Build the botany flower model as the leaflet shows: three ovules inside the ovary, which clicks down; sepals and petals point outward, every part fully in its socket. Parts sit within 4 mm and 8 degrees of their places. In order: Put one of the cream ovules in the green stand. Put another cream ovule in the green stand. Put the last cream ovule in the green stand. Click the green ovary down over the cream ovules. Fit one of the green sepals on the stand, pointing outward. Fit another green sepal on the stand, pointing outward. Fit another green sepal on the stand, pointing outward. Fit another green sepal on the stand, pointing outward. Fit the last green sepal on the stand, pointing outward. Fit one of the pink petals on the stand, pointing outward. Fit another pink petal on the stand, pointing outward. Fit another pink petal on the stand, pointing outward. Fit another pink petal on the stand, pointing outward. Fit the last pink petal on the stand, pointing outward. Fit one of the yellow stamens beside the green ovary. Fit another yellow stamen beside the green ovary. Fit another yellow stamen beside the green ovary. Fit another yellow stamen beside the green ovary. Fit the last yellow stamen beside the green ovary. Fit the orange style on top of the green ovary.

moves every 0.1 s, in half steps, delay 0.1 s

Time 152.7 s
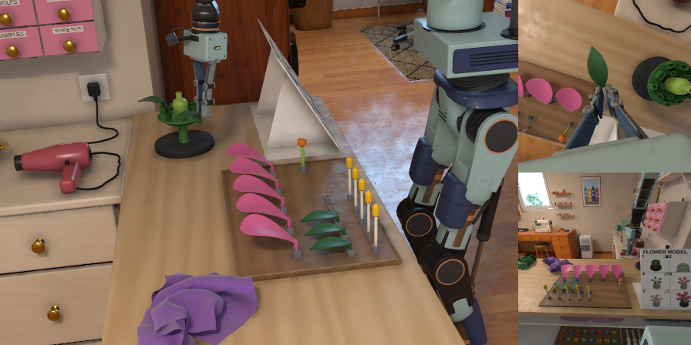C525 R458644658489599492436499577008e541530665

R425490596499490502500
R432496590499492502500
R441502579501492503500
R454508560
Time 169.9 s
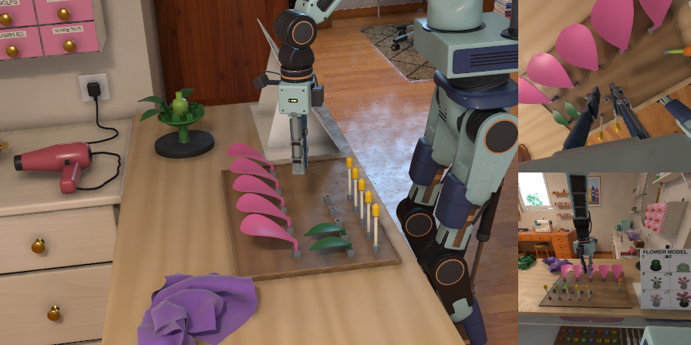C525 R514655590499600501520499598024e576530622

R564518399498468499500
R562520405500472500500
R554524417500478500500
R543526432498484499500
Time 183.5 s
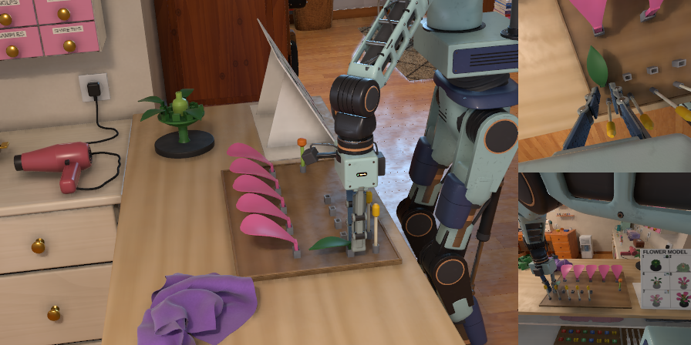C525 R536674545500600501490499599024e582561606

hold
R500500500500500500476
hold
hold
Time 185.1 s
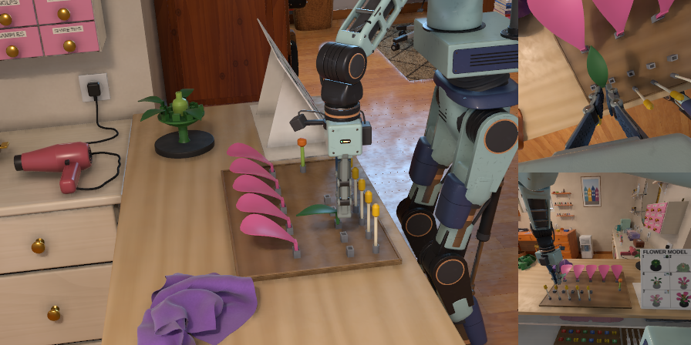C525 R529660556500600500504500600008e583545611

R439484604502554501500
R438486606503560499500
R441486605502562501500
R440486607502566501500
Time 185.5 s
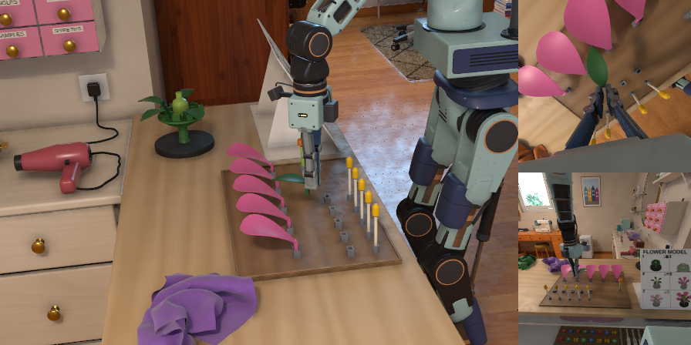C525 R516656579499600500543500590008e578536617

R438484606502570501500
R439486604502572501500
R441486605502574501500e475498517
R440484607502574501500e471504516
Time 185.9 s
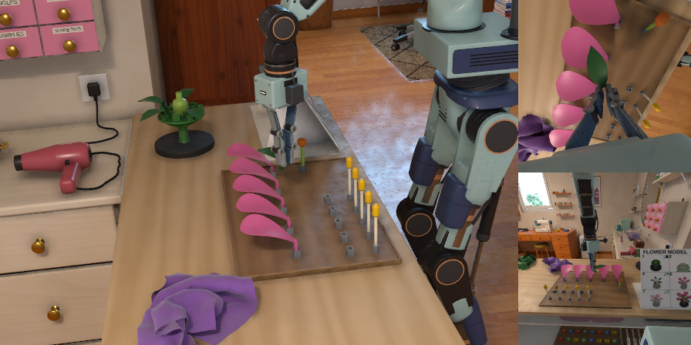C525 R503653602499600502582500557008e573532623

R438484606502574501500
R438486606502576501500
R440486607502576501500
R441486605503574499500
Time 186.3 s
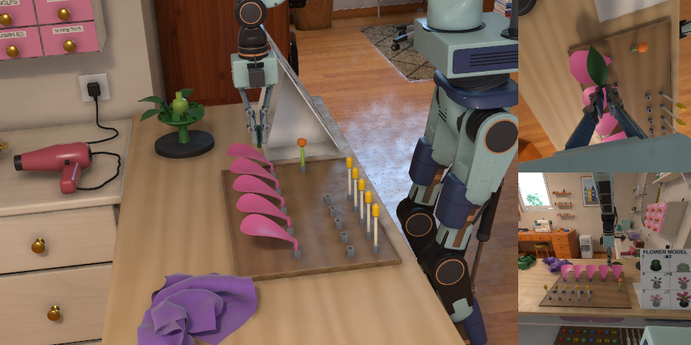C525 R490649625500600502600500503008e565533628

R438484606503574499500
R439486604502572501500
R441486605502570501500e449530536
R440486607502566501500e444534543
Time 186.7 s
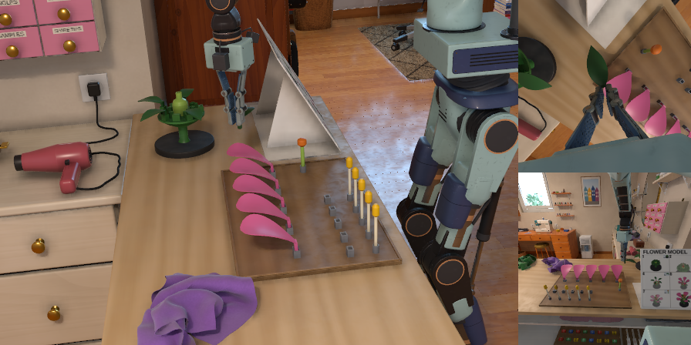C525 R477646648502600503586500450008e554537635

R438486606502564501500e442534553
R438484606502560501500e441532564
R441486603500554500500e445534570
R445490596500546500500e448538573
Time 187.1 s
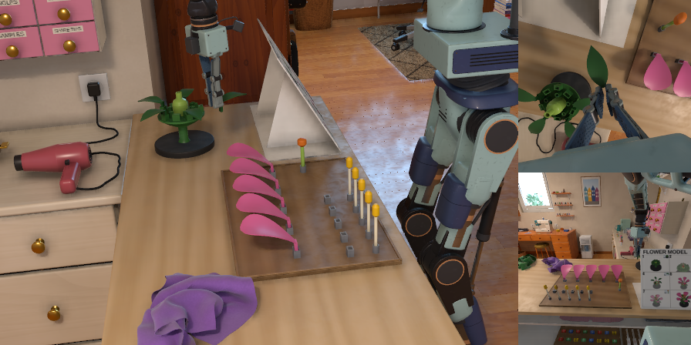C525 R464643671504600503553500415008e542545646

R450494589499538502500e452538573
R455500576501530503500e461534568
R465508559501522503500e470530559
R477516538502514501500e480528539
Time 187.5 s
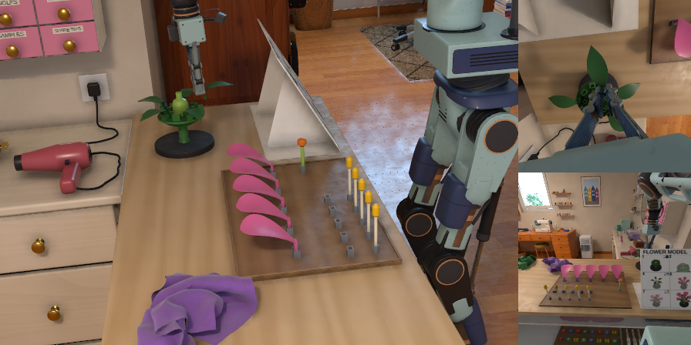C525 R453641691505600502525500403008e531553663

R486520522e487522525
R493516510499502502500e494514508
R499512502e496508500
R501508498
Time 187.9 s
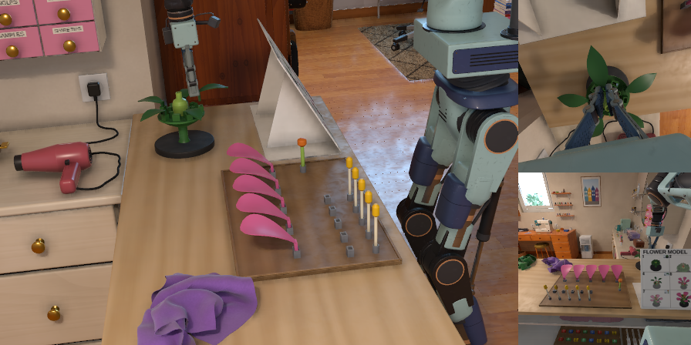C525 R450645697505600502518501402008e528558669

R501508498
R500506500
R500504500
hold
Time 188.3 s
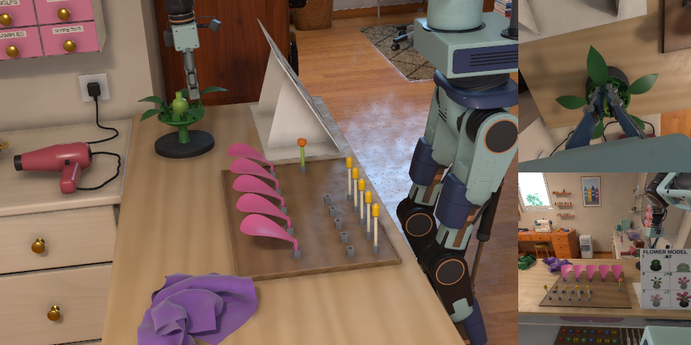C525 R450647696505600501518501402008e528559668

R500500500
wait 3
R501504503
R503508503
R501510503
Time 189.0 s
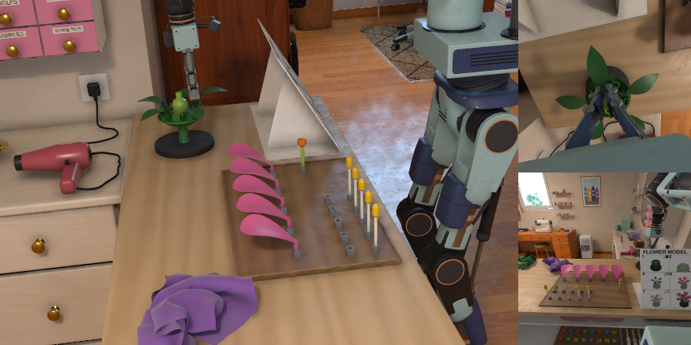C525 R450647697505600502518501402008e528559668

R500510500
R500512500
R500512500
R500512500
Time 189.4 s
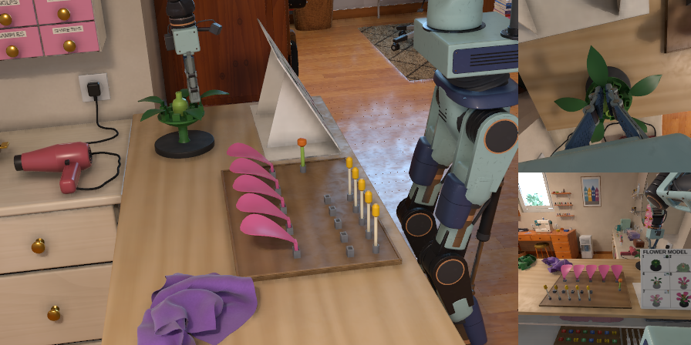C525 R450650697505600501518501402008e528560669

R500512500
R500512500
R500508500
hold
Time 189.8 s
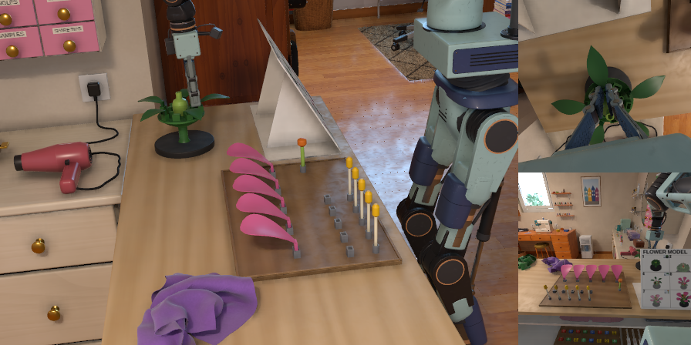C525 R450652697505600501518501402008e528561669

hold
R500504500500500500510
R500504500500500500509
hold
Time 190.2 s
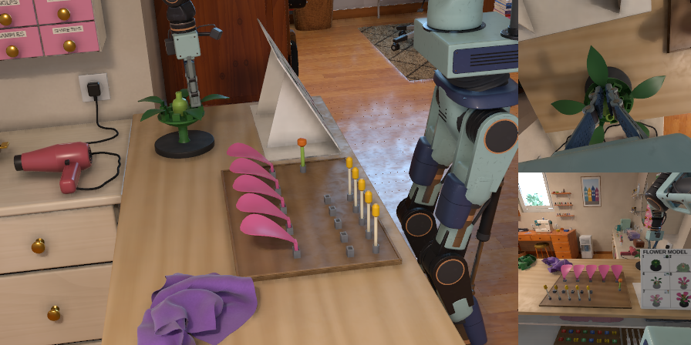C525 R450652697505600501518501402010e528561669

hold
R500490500
R500468500
R507450484500496500511
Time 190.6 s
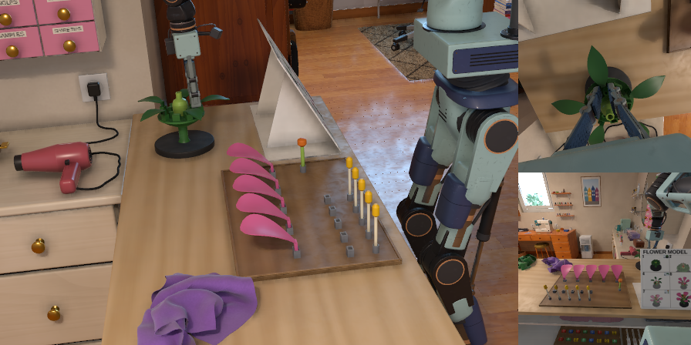C525 R450651697505600501518501402017e528561669

R520444454500486500500
R532456422501472498500
R542482400501458498500
R545504389501448498500e546472415
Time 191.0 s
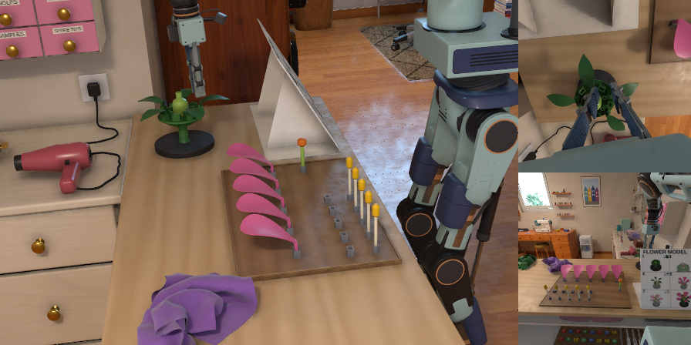C525 R455641685505600502533500406028e533551661

R547514388501442498500
R546516385501436498500
R547516388501432498500
R547516388501428498500
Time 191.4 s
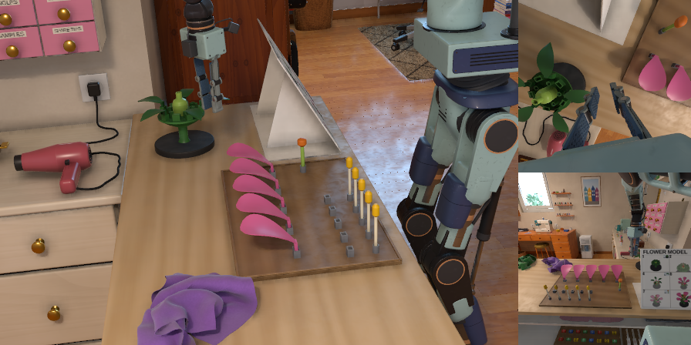C525 R466644658503600505576501435028e546544640

R548516386501424498500
R546516387501422498500e550490452
R546516387501420498500e548494456
R547516388500418500500e544494460
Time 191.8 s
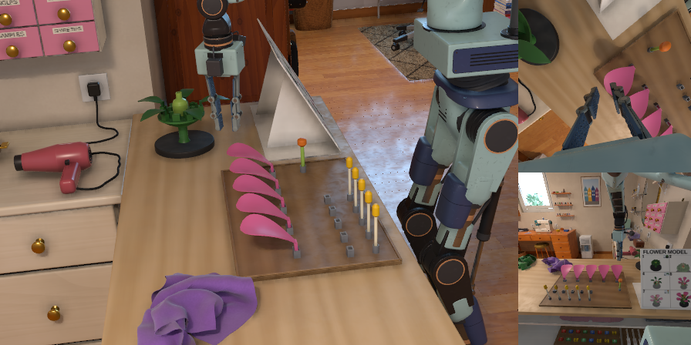C525 R475647636501600507598500480028e554542632

R547516388500418500500
R548516386500418500500
R546516385500418500500
R545514389502420501500
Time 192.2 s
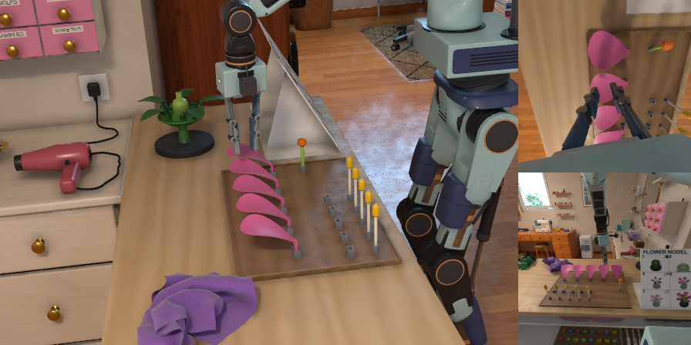C525 R486651608496600507587500548028e565541623

R546516387502422501500
R546516385500424500500
R547516389500428500500
R547516388500432500500
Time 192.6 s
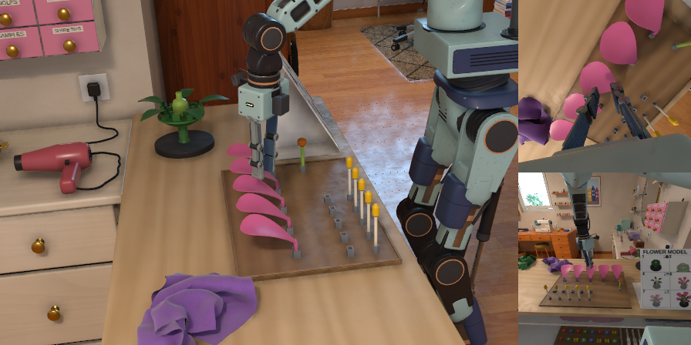C525 R495654586493600505553499585028e569543619

R548516386498436499500
R544518390497444501500e515542476
R540520400497454501500e513552475
R536522413500464500500
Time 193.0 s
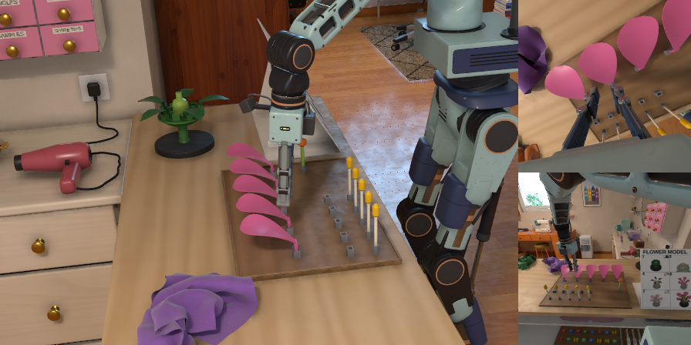C525 R505658562491600502510499600028e572551614

R528524432500472500500
R519526452497482501500
R511526470497490501500
R505522483
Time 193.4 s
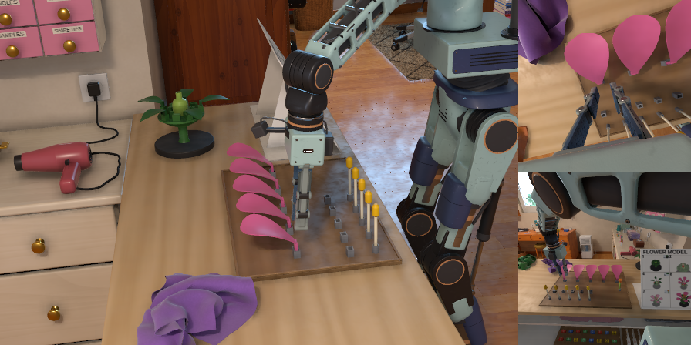C525 R510663549491600500491499600028e573563610

R501514494
R500508500498500499500
R500504500
hold
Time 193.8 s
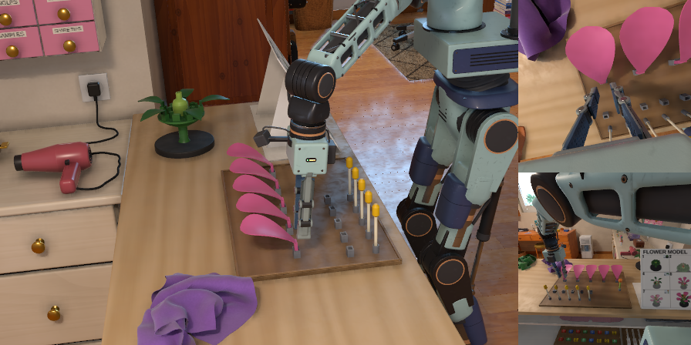C525 R511666548491600500490499599028e572567610

hold
hold
R498516499
R499532497
R498536499
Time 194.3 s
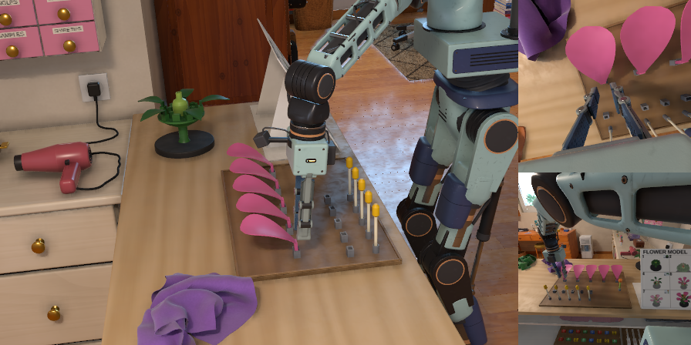C525 R511667547491600499490500599028e572568610

R498526499
R500516500
hold
hold
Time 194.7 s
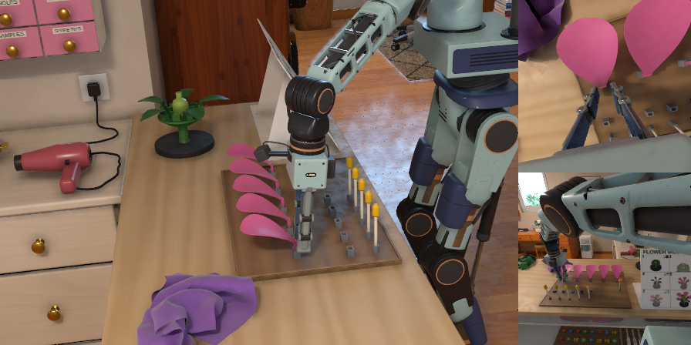C525 R511674547491600500490499599028e571573610

R500500500500500500472
hold
hold
hold
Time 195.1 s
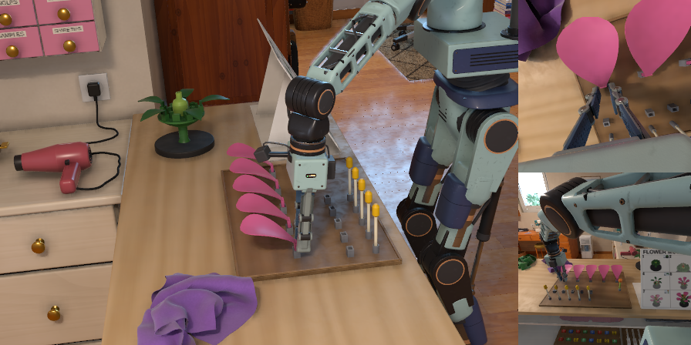C525 R511674547491600500490499599016e571573610

hold
hold
hold
hold
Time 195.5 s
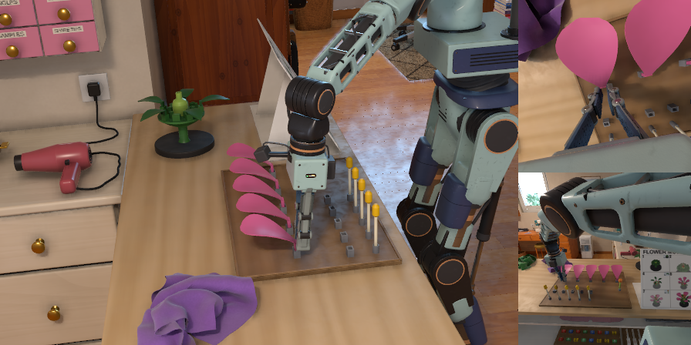C525 R511674547491600500490499599012e571573610

R500476500
R498450504
R490424522
R477416547
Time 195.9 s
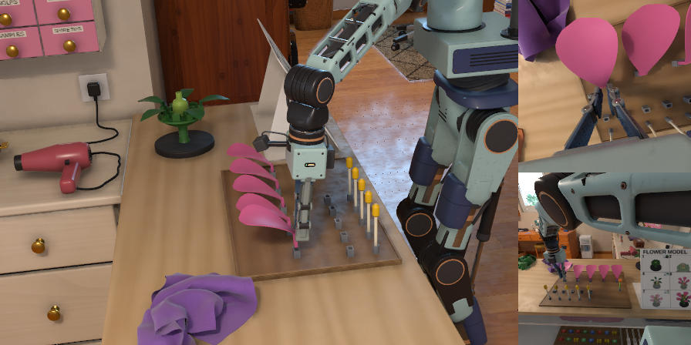C525 R510667548491600499490500599012e571569610

R460426576
R447448599502498501500
R439470613
R438480615e477448538
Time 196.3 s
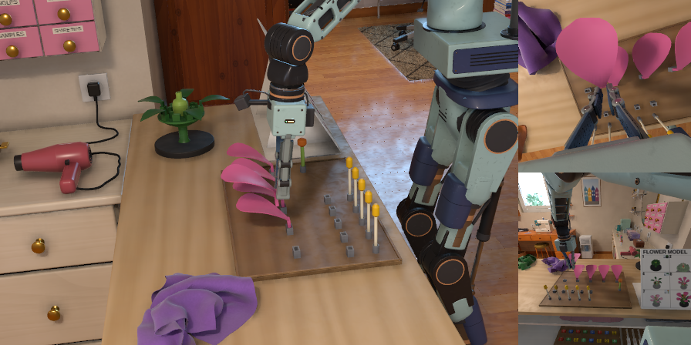C525 R501653565491600499489500599012e571548615

R438484615e474458539
R440484611502498501500e471462542
R439486613e468466547
R438486615501498503500e465470550
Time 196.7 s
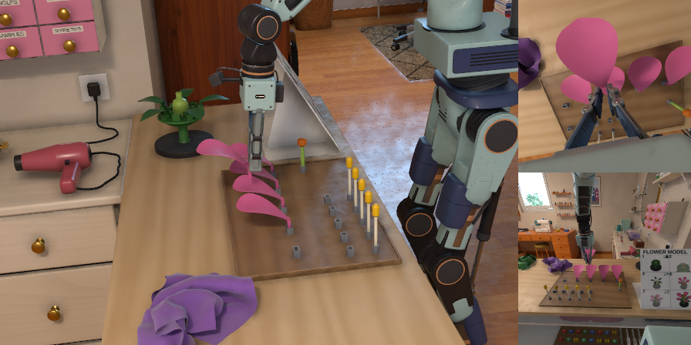C525 R486649594490599499488500599012e563536627

R439484613e465476550
R439484613501498503500e462480551
R439486613e461486553
R438484615500498500500e461490555
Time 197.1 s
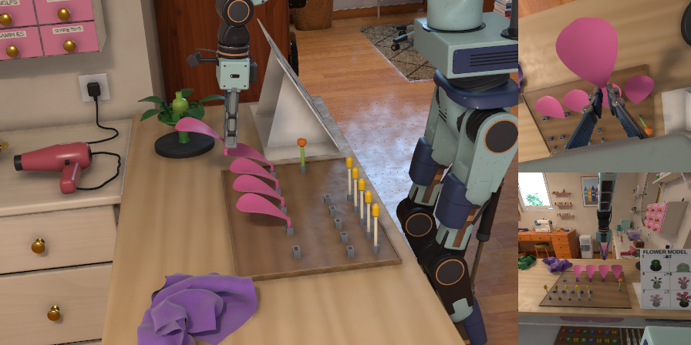C525 R475646615489599499486500599012e557532636

R440484616500498500500
R439484613501498503500
R439486613501498503500
R439486613501498503500
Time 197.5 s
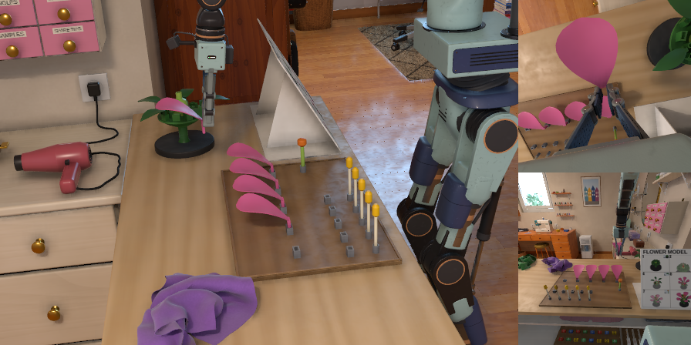C525 R462642640488599499485500599012e548531648

R439486613
R439484613499498502500
R439484613499498502500
R439486613501498503500
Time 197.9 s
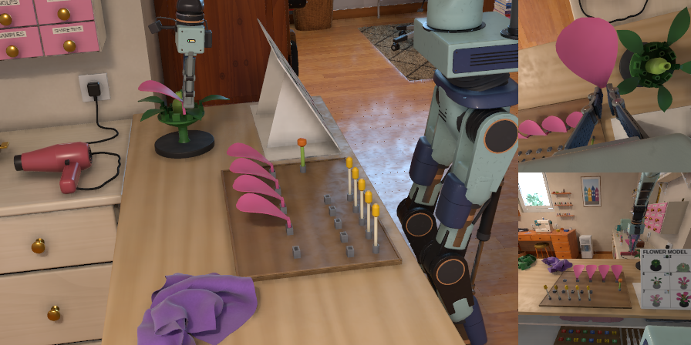C525 R447639668488599498483500599012e537536666

R442492606
R448500597
R457512582499500502500
R466522562
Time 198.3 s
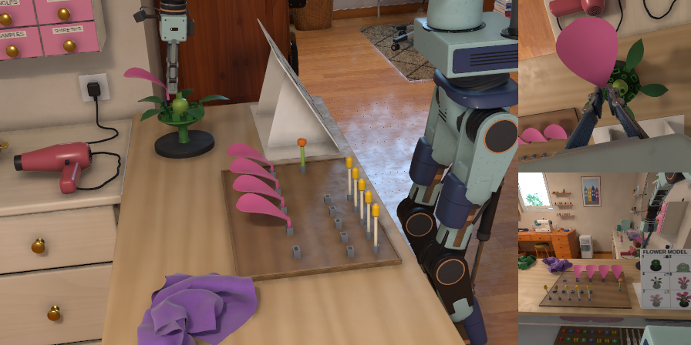C525 R437638687487599498483499598012e531544677

R481530533
R491530511501500503500
R497522501
R501514498
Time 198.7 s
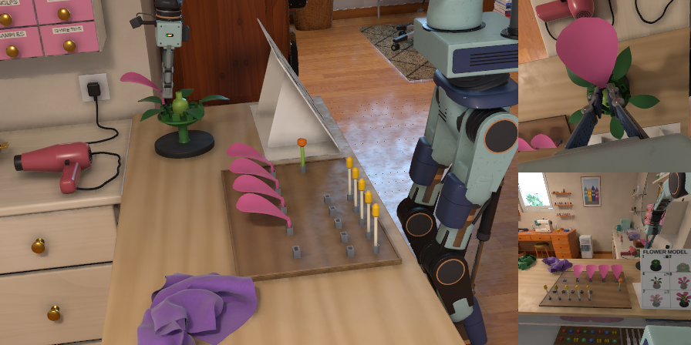C525 R433644694486599498483500598012e528552684

R500510500
R500506500
R500506500
hold
